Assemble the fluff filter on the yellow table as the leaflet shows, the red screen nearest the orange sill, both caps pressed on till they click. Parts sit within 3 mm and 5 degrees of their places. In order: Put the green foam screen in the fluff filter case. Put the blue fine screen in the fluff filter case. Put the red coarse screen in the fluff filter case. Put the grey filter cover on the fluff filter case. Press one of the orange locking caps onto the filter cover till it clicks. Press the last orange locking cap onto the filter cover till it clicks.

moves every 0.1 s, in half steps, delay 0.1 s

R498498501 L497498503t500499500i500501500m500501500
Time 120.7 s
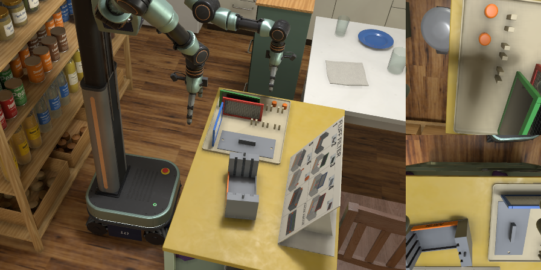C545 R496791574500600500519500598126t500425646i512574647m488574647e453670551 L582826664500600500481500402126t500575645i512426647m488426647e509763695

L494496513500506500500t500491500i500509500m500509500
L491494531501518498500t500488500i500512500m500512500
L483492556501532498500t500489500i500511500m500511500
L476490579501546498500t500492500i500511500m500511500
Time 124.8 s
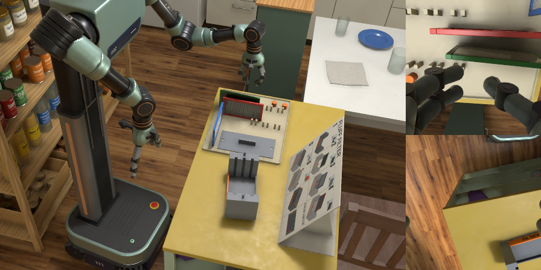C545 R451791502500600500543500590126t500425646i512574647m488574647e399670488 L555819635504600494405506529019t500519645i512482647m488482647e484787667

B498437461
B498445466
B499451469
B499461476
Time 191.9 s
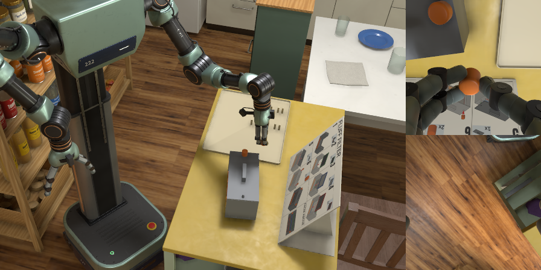C545 R402791487500600500576500565126t500425646i512574647m488574647e354670496 L558818553514598490539504592011t500513645i512486646m488484646e500785618

L456492397500532500500
L457494399498530499500
L458496397498532499500
L459498400500532500500
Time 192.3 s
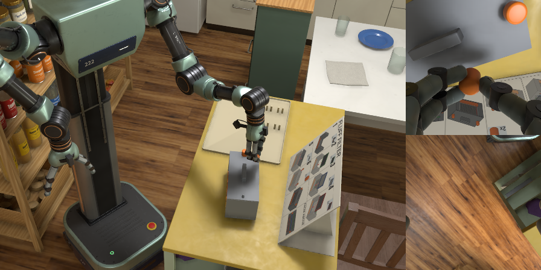C545 R402791487500600500576500565126t500425646i512574647m488574647e354670496 L551817534512598487556504582011t500513645i512486646m488484646e493781600

L457500399500532500500
L457504399498532499500
L461510407498530499500
L469514424498524499500
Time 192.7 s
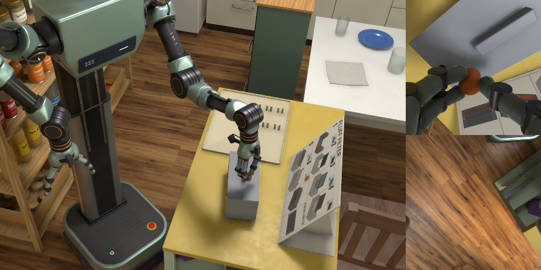C545 R402792487500600500576500565126t500425646i512574647m488574647e354670496 L542819514509599485573504568011t500513645i512486646m488484646e490773586

L478518449498516499500
L489512480
hold
L501498504500500500500
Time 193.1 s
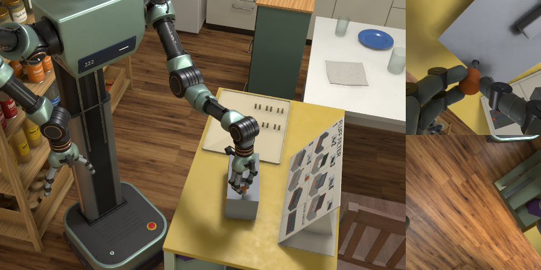C545 R402792487500600500576500565126t500425646i512574647m488574647e354670496 L539821506508598484578504562011t500513645i512486646m488484646e489769581

L501498504
hold
L501500504498500499500
L503512505498500501500
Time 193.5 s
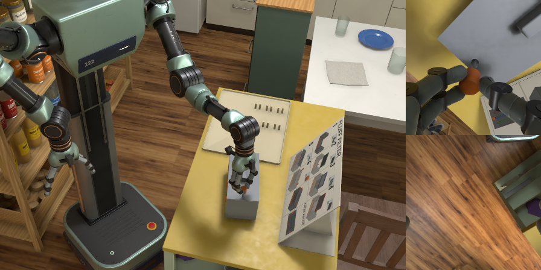C545 R402791487500600500576500565126t500425646i512574647m488574647e354670496 L539821506508598484578504562011t500513645i512486646m488484646e490769581

L506522508495500503500
L506524508495500503500
L502522507
L499518504
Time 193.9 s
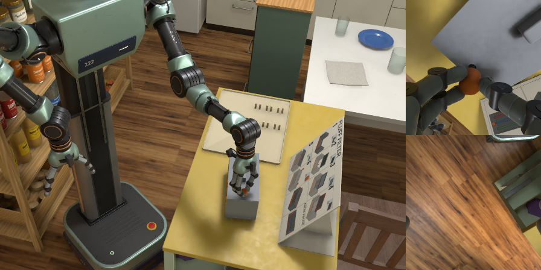C545 R402791487500600500576500565126t500425646i512574647m488574647e354670496 L540827507506598482578507562011t500513645i512486646m488484646e490770583

L499516504
L499516504
L501516502
L501516504
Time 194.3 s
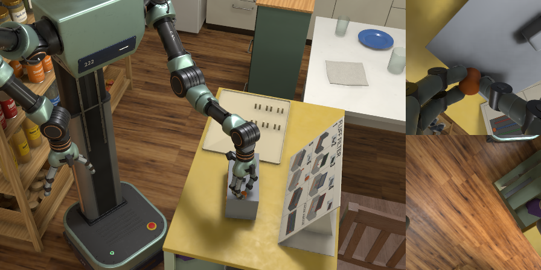C545 R402791487500600500576500565126t500425646i512574647m488574647e354670496 L540829507506598482578506562011t500513645i512486646m488485646e491770583

L501520504
hold
hold
L501510504
